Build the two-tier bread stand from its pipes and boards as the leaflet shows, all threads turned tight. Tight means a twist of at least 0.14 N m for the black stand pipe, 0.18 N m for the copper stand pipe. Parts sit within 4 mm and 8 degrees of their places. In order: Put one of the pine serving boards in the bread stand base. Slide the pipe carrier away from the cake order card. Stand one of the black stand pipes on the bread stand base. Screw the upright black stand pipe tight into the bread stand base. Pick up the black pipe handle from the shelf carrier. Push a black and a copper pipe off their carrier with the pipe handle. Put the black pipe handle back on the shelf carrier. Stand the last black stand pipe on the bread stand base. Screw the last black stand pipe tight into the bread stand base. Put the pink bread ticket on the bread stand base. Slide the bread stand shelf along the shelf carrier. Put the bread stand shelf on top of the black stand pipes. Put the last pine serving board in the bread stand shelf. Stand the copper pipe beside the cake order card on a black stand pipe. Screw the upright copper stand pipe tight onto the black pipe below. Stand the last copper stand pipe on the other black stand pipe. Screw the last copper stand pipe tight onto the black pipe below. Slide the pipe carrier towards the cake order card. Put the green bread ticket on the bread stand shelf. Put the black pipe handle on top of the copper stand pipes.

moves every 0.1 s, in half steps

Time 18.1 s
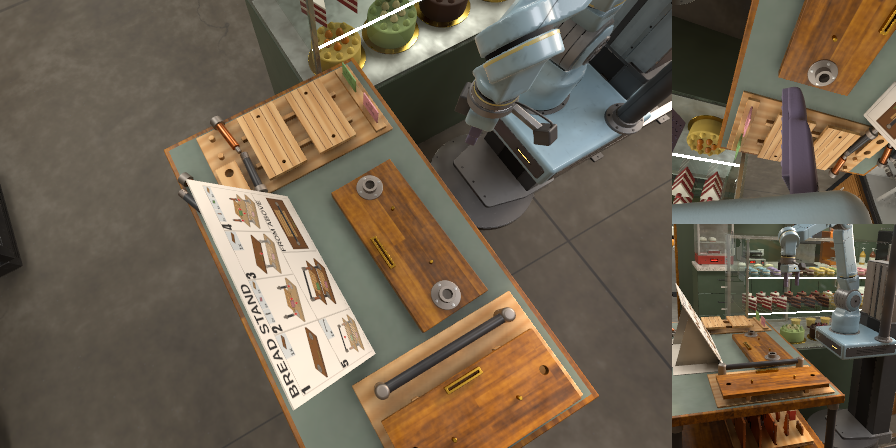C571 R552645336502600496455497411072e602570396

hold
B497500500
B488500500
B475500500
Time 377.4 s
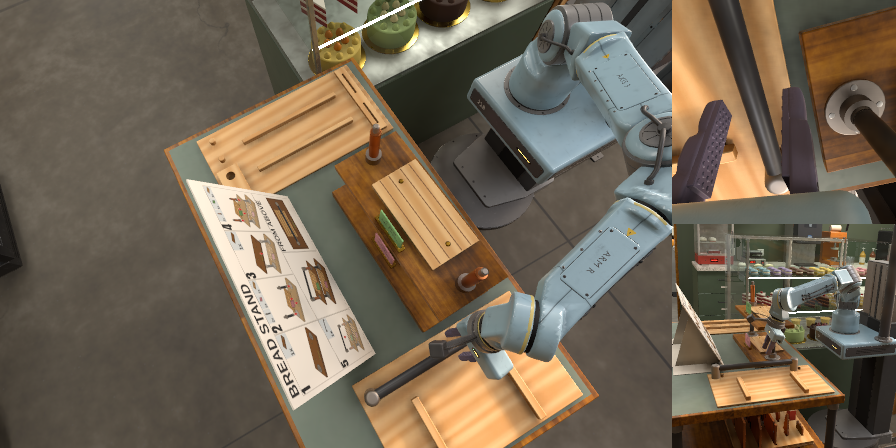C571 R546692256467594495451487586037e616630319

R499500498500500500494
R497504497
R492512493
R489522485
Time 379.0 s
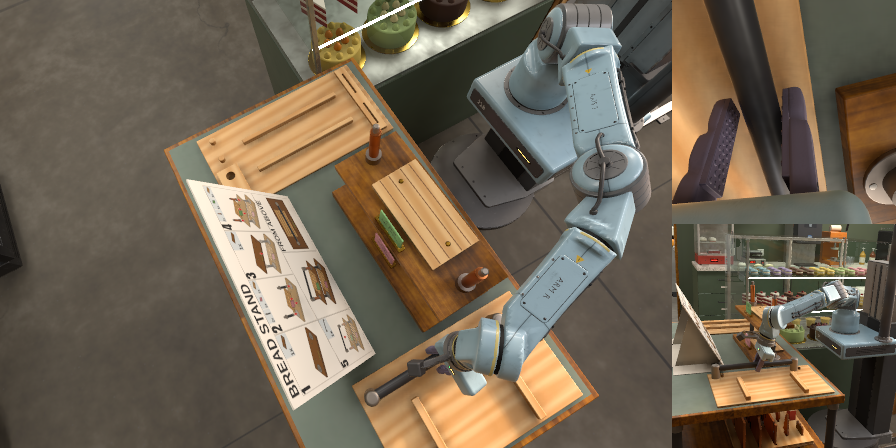C571 R539707249467594495451487586031e604646315

hold
R500500500
R500500500500500500469
R500500500
hold
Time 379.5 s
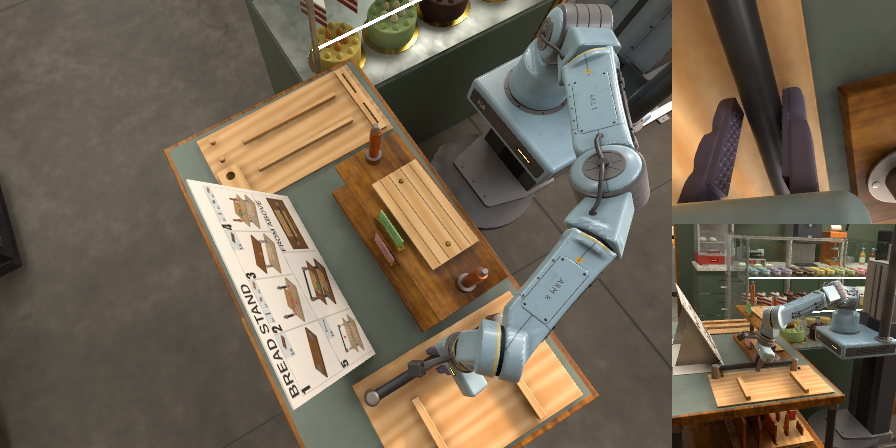C571 R539707248467594496452487587023e604646315

hold
hold
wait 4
R500496500
R500490500
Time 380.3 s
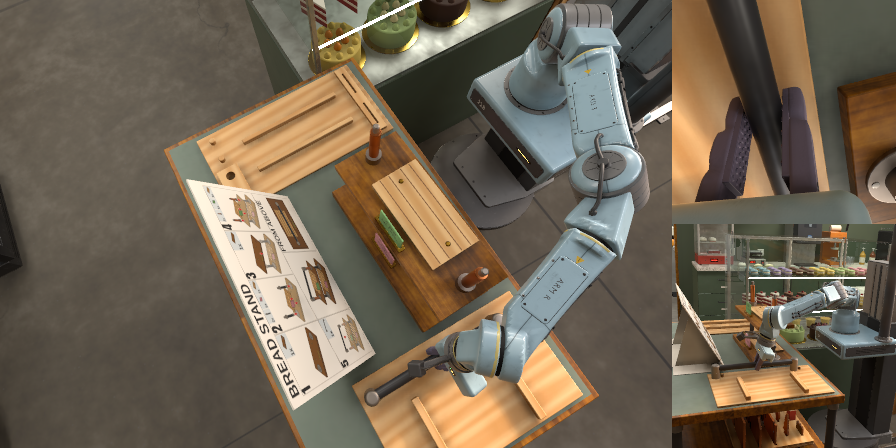C571 R539707248467594496452487587020e604646315

R500480500
R500472500
R500470500
R500468500
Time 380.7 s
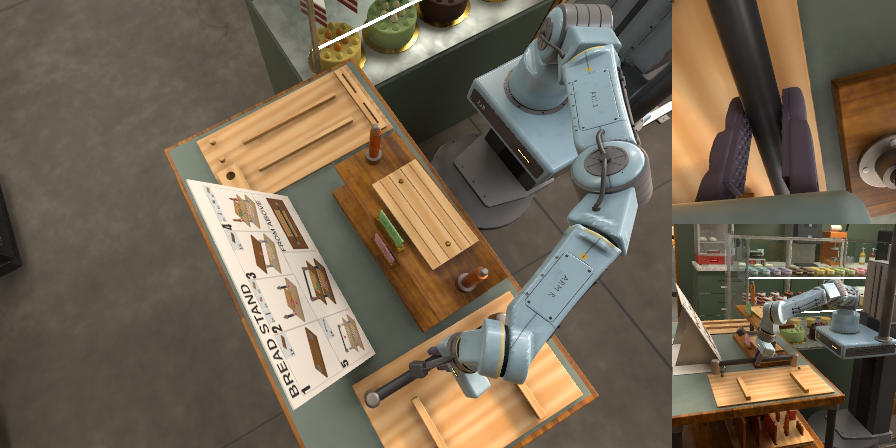C571 R539701248467594496452487587020e603644316

R501474502
R500484500
R502492499
hold
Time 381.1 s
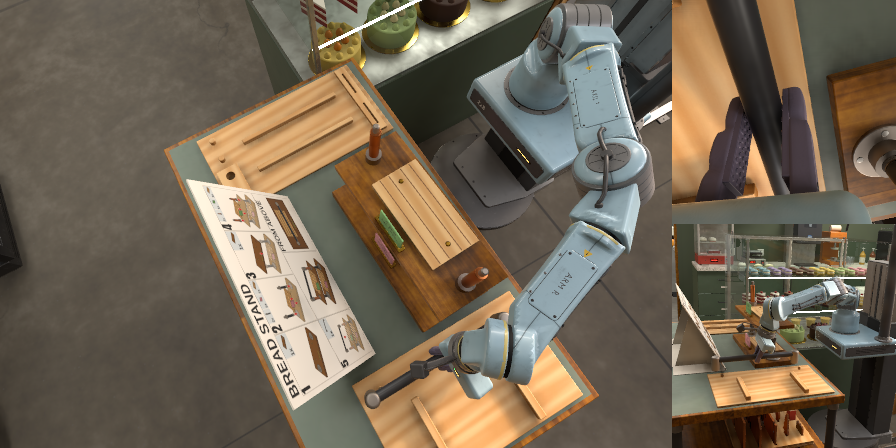C571 R539699248467594496452487587020e603643316

hold
hold
R505482496
R517464488
R542458472
